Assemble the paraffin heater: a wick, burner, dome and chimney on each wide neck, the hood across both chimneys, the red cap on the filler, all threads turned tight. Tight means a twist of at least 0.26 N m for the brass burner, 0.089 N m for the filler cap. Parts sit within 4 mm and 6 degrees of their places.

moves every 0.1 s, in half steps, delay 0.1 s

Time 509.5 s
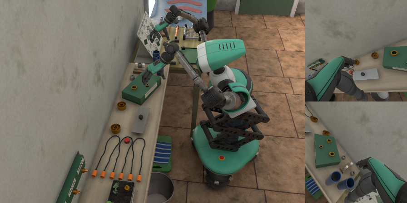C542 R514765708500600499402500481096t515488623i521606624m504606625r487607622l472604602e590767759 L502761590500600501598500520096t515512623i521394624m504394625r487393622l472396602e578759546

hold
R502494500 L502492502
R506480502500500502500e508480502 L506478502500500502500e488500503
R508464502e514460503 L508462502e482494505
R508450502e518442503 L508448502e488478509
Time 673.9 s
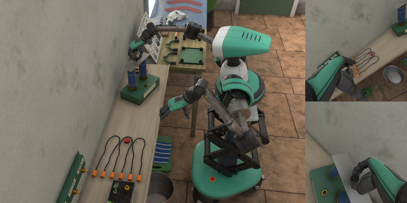C542 R474764651499600502400499497019t515528624i524562625m506564625r490543556l478542551e567743695 L526747500500600500599500485096t515512623i521394624m504394625r487393622l472396602e604756467

Rt501510498i499495499m500494498
Rt500502500i500499500m500499500
R500498500500498500500t500499500i500501500m500501500
Ri500502500m500502500
R500500500500498500500t500499500i500502500m500502500
Rt500498500i500503500m500503500
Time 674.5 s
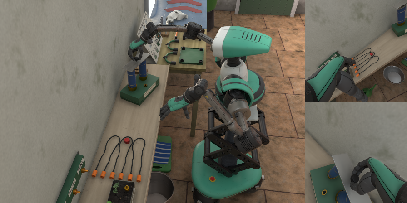C542 R474764651499600502400499496023t515526625i524564625m506566626r490543556l478542551e567743695 L526747500500600500599500485096t515512623i521394624m504394625r487393622l472396602e604756467

Rt500492500i500509500m500508500r500498502l500499501
Rt500492500i500510500m500509500r500499504l500499503
Ri500508500r500497505l500499503
Rt500498500r500499506l501499505
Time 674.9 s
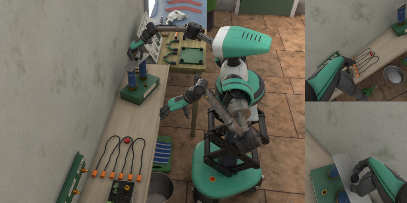C542 R474764651499600502400499496040t515519625i524574625m507575626r490541559l478540554e567743695 L526747500500600500599500485096t515512623i521394624m504394625r487393622l472396602e604756467

hold
Rr500500504l500500503
Rl500500502 Lr500502500
Rr500500502l500500502 Li501500500m501500500r500520501l501508504
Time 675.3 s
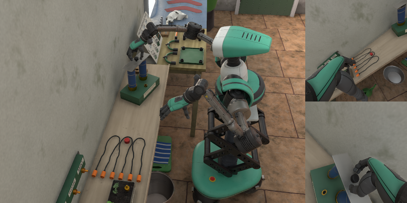C542 R474764651499600502400499496042t515518625i524575625m507576626r490540565l478540558e567743695 L526747500500600500599500485096t515512623i521394624m504394625r488394622l472396602e604756467

Li502500500r501552487l503537506
Rr500500501 Li502500500m502500500r502563457l507561486
Rl501499501 Lr502543447l506555457
Lr502515460l505527453
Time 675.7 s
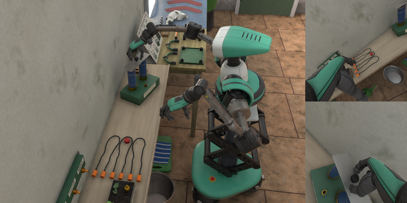C542 R474764651499600502400499496042t515518625i524575625m507576626r490540566l478540559e567743695 L526747500500600500599500485096t515512623i523395624m506394625r489455595l476448600e604756467

Li501500500r501501486
Lr500500498l500499493
R503498501 L498500501t500498501i500506501m500503500r500499497l500499497
R503488501 L490500507500502500500t500492501i500511501m500508500
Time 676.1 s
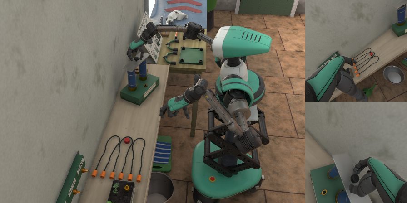C542 R474764651499600502400499496042t515518625i524575625m507576626r490540566l479539560e567743695 L526747500500600500599500485096t515512623i524395624m506394625r490460569l479461562e604756467

R503474503 L475500513500506500500t500489501i500514501m500512500
R514466511 L452502526499512503500t500488501i500512500m500512500r500500499
R530464524 L433508537500518504500t500488500i500511500m500512500
R554474542 L419514545500522504500t500488500i500511500m500512500
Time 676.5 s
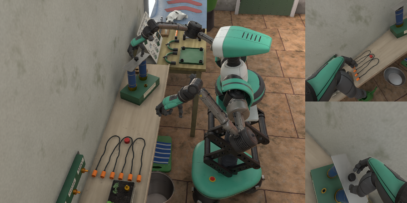C542 R478757653499600502400499496042t515518625i524575625m507576626r490540566l479539560e569741697 L516748505498600500597502476072t515498625i524413626m506409625r490460566l478461559e596755468

R576486556 L411518551500524504500t500488500i500511500m500512500
R586496564 L409526552500524504500t500488500i500504500m500511500
R589504565499500498500e579514563 L410534549500524504500t500496500i500504500m500505500
R588506564e584512556 L414542547500524504500t500497500m500504500
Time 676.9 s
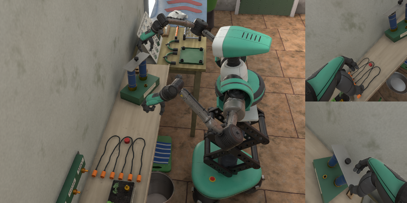C542 R492756665498600502400498496042t515518625i524575625m507576626r490540566l479539560e579743707 L499752514496600500592503461049t515485625i524421626m506421625r490460566l478461559e584754471

R586508564 L417548544501524506500t500501500i500501500m500501500
R586510564 L420558542501524506500t500490499i500505499m500506499r500500499l500500499
R588512564 L426566540501524506500t500499500i500501500m500501500r500501500l501500500
R588510564498500496500 L431574537501524506500t500492499i500504499m500504499r500500499e461512522
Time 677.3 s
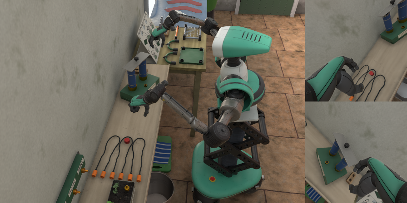C542 R511758678498600502400498496042t515518625i524575625m507576626r490540566l479539560e598747718 L481763524494600501583506445041t515481624i524425625m506426625r490460566l478461559e571756476

R587510566 L438580532501524506500t500502500i500498500m500498500r500500501l500500501
R587510566 L446586526501524506500
R588512564 L453594523502524504500
R588510564 L462598519502524504500
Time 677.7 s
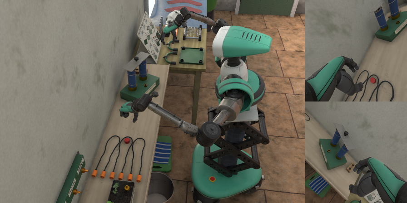C542 R530760692499600501400499496042t515518625i524575625m507576626r490540566l479539560e619752723 L468781530491600503572509431042t515481624i524424625m506425625r490460566l478461560e563759481

R586508564499500498500 L472602515502524505500
R583508563 L478602510502522505500
R579506559e575528482 L485598507502522504500e489528514
R566504549499500498500 L491582504502518504500
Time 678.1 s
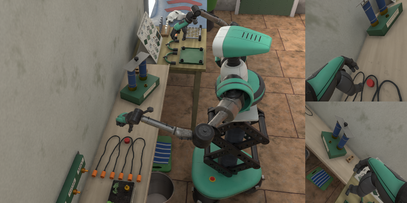C542 R548762706499600501400499496042t515518625i524575625m507576626r490540566l479539560e640758721 L462803534489599506559511420043t515482624i524424625m506424625r490460566l478461560e558767485

R553502540 L496566502502514504500
R536500527 L500544500501510502500
R521500517 L500526500501506502500
R510500507 L500510500
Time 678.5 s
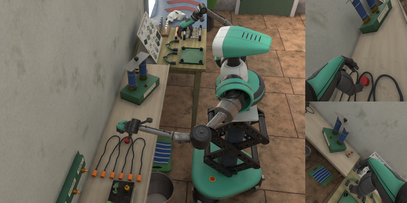C542 R558763713499600500400499496042t515518625i524575625m507576626r490540566l479539560e650762718 L461816534488599508550513414043t515482624i524424625m506424625r490460566l478461560e556772487

L500504500
hold
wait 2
L501508497
L500520496
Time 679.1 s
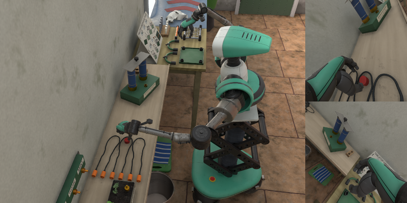C542 R559763714500600500400500496042t515518625i524575625m507576626r490540566l479539560e651762717 L461817534488599508550513414043t515482624i524424625m506424625r490460566l478461560e557772487

L500532496
L501536497
L500530500
L500518500
